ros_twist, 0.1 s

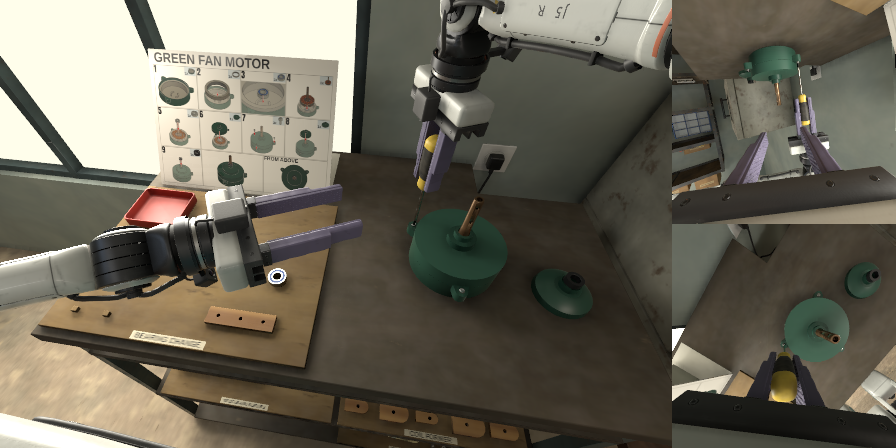R 593 -49 174, 1 0 -100, -87 -48 -1, 29. L 437 70 224, 54 -84 -6, 84 54 0, 60. Base. Head 12 49. Camera 146 16 534, 65 14 -75, 21 -98 0

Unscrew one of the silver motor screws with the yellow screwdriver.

right_twist: {linear: {x: 0.000, y: -0.001, z: 0.000}, angular: {x: 0.04, y: 0.01, z: 2.24}}
right_gripper: {position: 0.000}
left_twist: {linear: {x: 0.000, y: 0.000, z: 0.000}, angular: {x: 0.00, y: 0.00, z: 0.00}}
left_gripper: {position: 0.060}
cmd_vel: {linear: {x: 0.000, y: 0.000}, angular: {z: 0.00}}
head: {pan: 0.00, tilt: 0.00}
